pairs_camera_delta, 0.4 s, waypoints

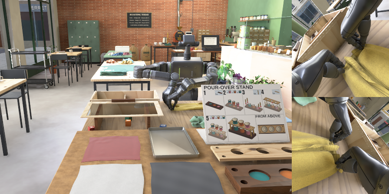R 186 54 2013, -2 97 23, -56 18 -81, 0, tips 15 44 125, 23 54 127, 5 49 126, -13 47 122, -28 49 109. L 196 83 1903, -3 96 26, 97 9 -22, 0, tips 15 -39 125, 22 -53 126, 4 -50 127, -13 -47 122, -28 -49 109. Base. Camera 1391, 0 -97 -26

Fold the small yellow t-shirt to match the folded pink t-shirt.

R: position x=+1 y=-14 z=-4 rotation rx=+0.2 ry=-0.8 rz=-0.8 thumb thumb_x=+6 thumb_y=+44 thumb_z=-26 index index_x=-5 index_y=-29 index_z=-15 middle middle_x=+0 middle_y=-14 middle_z=-8 ring ring_x=+0 ring_y=+1 ring_z=+0 little little_x=+0 little_y=+0 little_z=+0 | L: position x=+3 y=-12 z=-6 rotation rx=+0.1 ry=-0.1 rz=+0.4 thumb thumb_x=+6 thumb_y=-45 thumb_z=-26 index index_x=-4 index_y=+28 index_z=-14 middle middle_x=+1 middle_y=+15 middle_z=-9 ring ring_x=+0 ring_y=+0 ring_z=+0 little little_x=+0 little_y=+0 little_z=+0 | base forward=+0 left=+0 turn_left=+0.0
